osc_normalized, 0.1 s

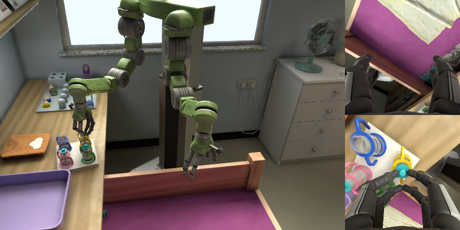R 491 -19 119, 0 0 -100, -96 -29 0, 17, tips 19 -15 147, 18 18 147, -18 6 143, -18 -7 143. L 253 569 193, 0 0 -100, 99 13 0, 126, tips 18 74 147, 18 -74 147, -18 -74 147, -18 74 147. Base. Camera 889 1141 977, -54 -64 -54, -78 63 3

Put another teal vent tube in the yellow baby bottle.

[-0.004, 0.000, 0.005, 0.000, 0.000, 0.000, 0.47, 0.000, -0.042, 0.003, 0.000, 0.047, 0.005, 0.000, 0.048, 0.004, 0.000, -0.047, 0.004, 0.000, 0.000, 0.000, 0.000, 0.000, 0.000, -1.00, 0.000, 0.000, 0.000, 0.000, 0.000, 0.000, 0.000, 0.000, 0.000, 0.000, 0.000, 0.000, 0.000, 0.000, 0.000]
